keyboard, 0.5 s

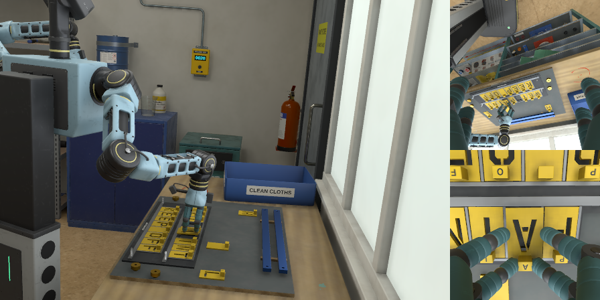R -66 598 1403, -10 99 1, 7 0 100, 30, tips 19 -23 131, 19 23 131, -19 14 129, -19 -14 129. L -537 207 1779, 30 94 -16, 44 1 90, 112, tips 19 66 131, 19 -66 131, -19 -66 131, -19 66 131. Base. Camera 652, 2 23 97, 100 -7 0

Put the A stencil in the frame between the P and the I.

R> d1 f4 e1 j1 x1 L> d1
